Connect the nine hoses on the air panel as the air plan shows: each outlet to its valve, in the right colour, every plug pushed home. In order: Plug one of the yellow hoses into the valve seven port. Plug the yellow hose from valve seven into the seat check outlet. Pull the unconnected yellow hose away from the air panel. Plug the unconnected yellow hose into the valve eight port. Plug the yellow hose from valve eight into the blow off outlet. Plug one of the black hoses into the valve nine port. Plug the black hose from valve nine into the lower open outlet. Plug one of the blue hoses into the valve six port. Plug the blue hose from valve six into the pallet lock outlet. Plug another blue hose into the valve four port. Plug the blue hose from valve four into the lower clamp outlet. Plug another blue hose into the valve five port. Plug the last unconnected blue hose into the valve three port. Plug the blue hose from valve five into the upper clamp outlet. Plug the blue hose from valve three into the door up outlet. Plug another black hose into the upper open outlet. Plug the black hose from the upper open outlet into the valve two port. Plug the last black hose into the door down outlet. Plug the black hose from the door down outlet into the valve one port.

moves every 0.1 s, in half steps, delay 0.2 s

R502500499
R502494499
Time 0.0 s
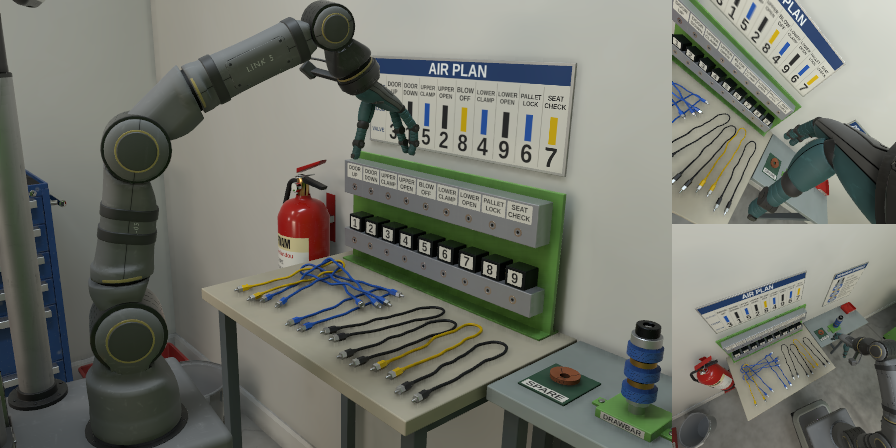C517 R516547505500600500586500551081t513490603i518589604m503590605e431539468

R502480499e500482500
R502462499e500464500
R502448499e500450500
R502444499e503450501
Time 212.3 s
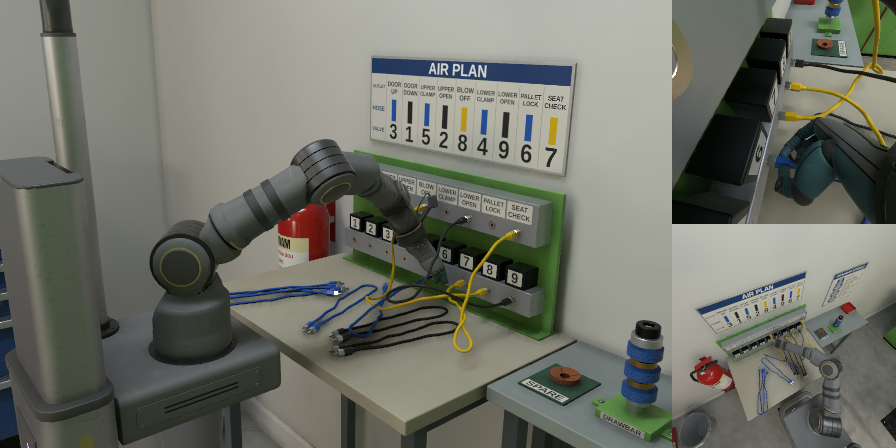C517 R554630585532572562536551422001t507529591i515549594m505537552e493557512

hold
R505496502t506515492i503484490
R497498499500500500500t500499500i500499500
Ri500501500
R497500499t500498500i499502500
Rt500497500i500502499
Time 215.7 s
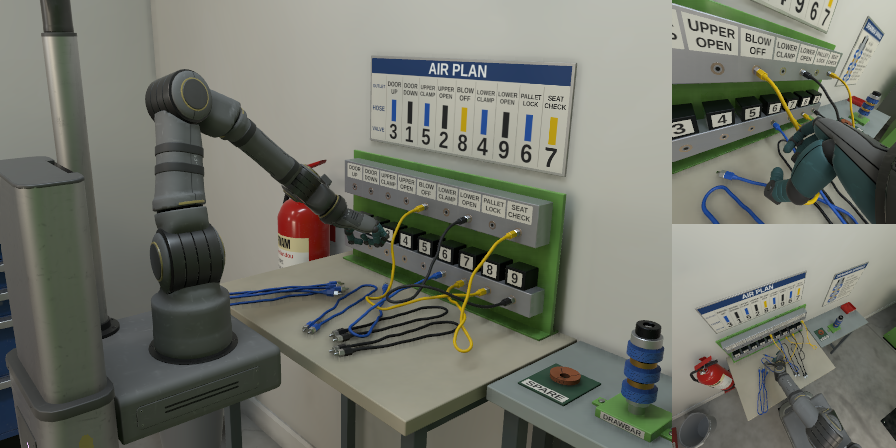C517 R516614586518585549594499467014t514521591i514558592m505537562e432531530

R539578540503490501500
R529554527
R517526515
hold
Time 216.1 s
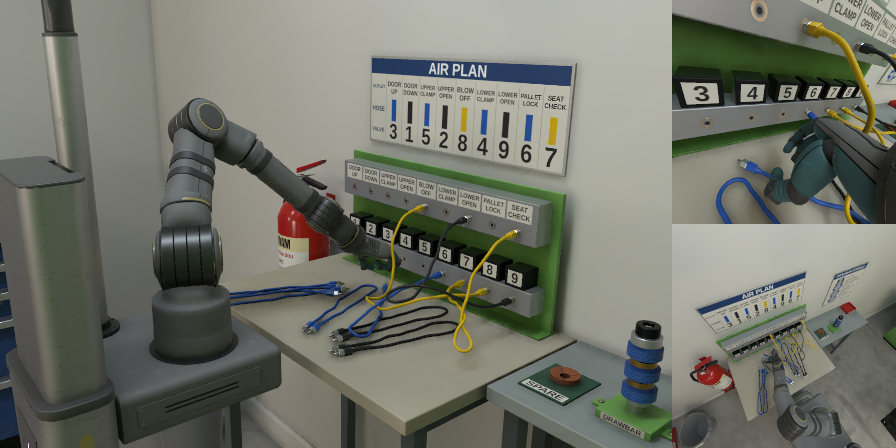C517 R523632596509585551598500482014t514521591i514558592m505537562e435546552

hold
hold
hold
R505518511501500513500
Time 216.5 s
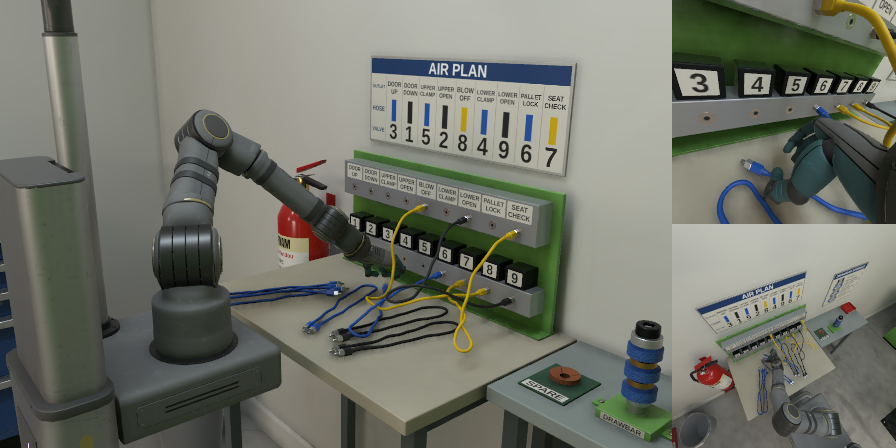C517 R525636598509585552598500483014t514521591i514558592m505537562e436550555

R510536524502498525500
R514542533504498531500
R515534535505498528500
R512524528506498519500
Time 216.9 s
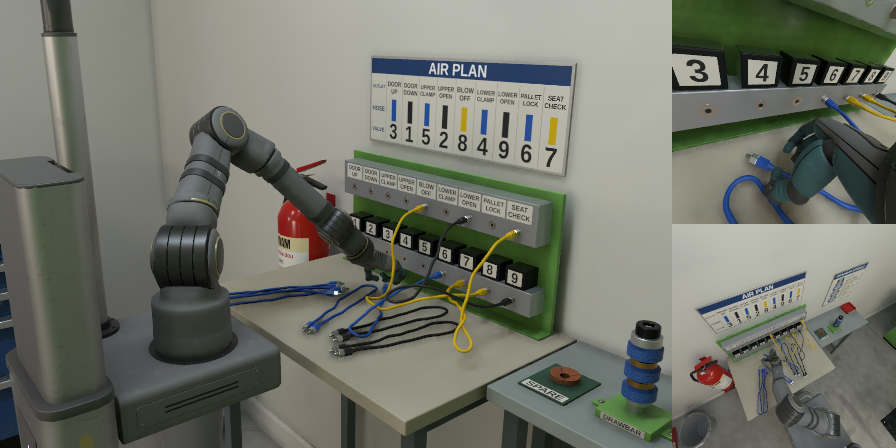C517 R525641601501585553598510483014t514521591i514558592m505537562e443548553

R508520514
R502518504
R500514500
R504506498
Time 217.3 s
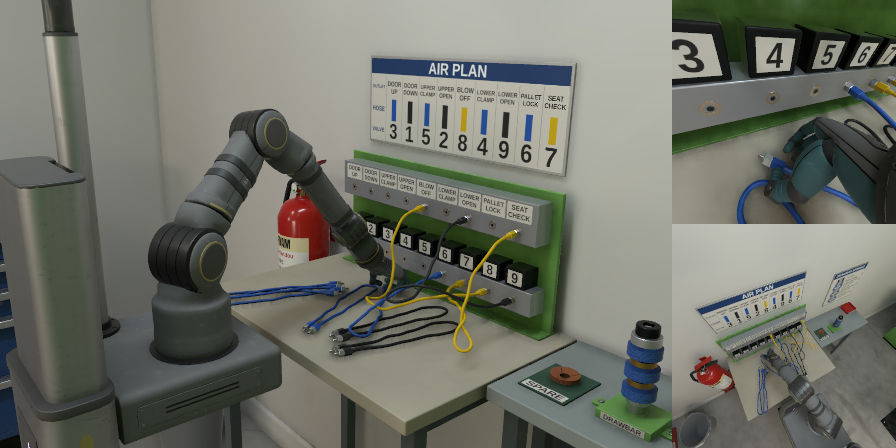C517 R527646605492583555597520484014t514521591i514558592m505537562e463547545

R506508498499502498500
R507512497498504490500
R509510496496506480500
R509506496495508472500i499504502
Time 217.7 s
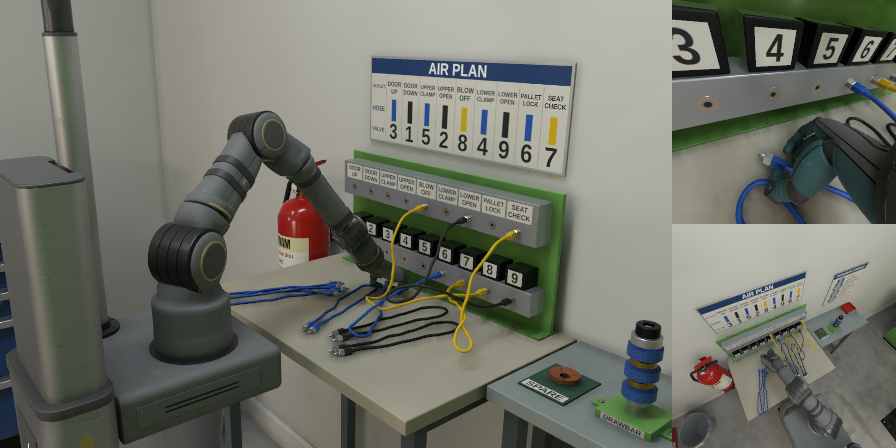C517 R527647605493583555597519484012t514521591i515555590m505537562e462548547

R510504498495508472500i499506503
R509502501497506477500t500501499i498506503
Ri499505502
Rt500502499
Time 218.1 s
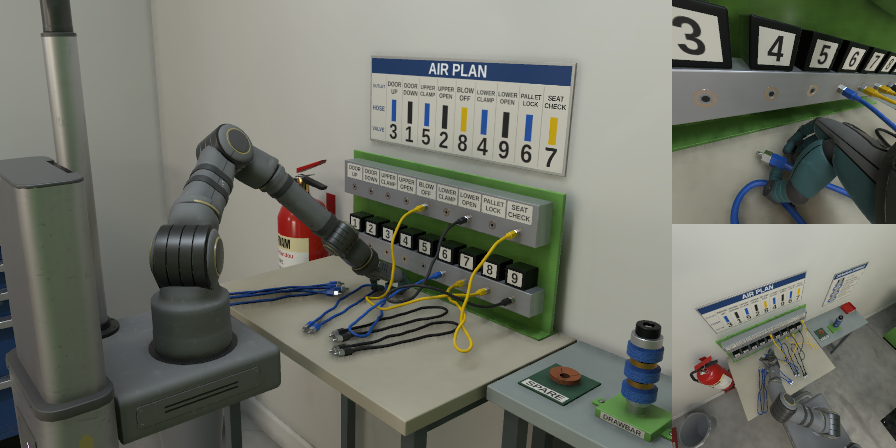C517 R529647604508585552598504479014t515520591i515557591m505537562e445557560

Rt499502499i499502501
Ri499501501
hold
Rt499502500i500500501
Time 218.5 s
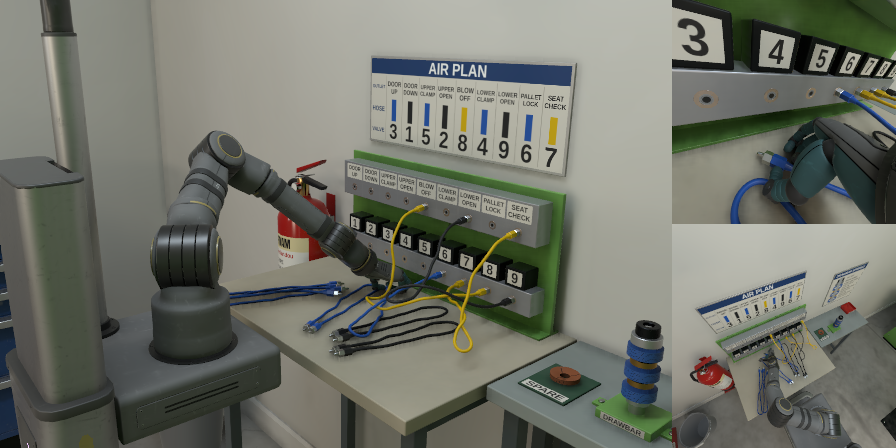C517 R529647604511585552598501479015t515521590i514559592m505537562e440561562

Rt500505500i501495500
Ri501494499
Ri501494499
Rt499499500i501495500
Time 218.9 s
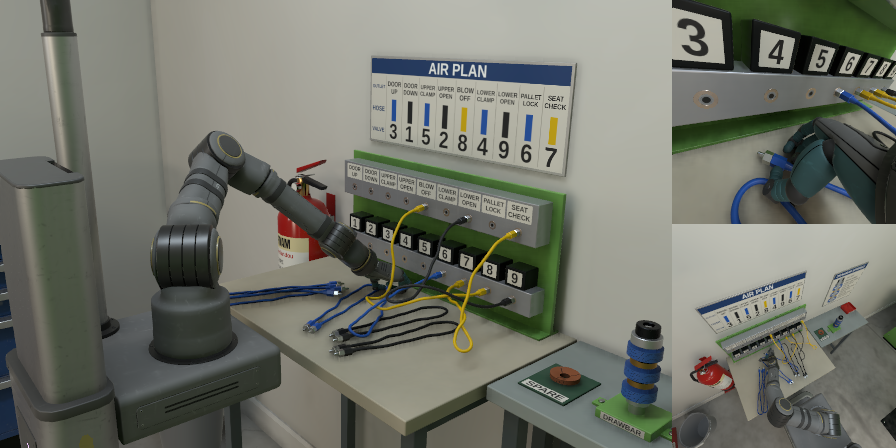C517 R529647605511585552598501478013t515521590i514557592m505537562e440561562

Ri500495500
Ri500495500
Ri500495500
Ri501495500
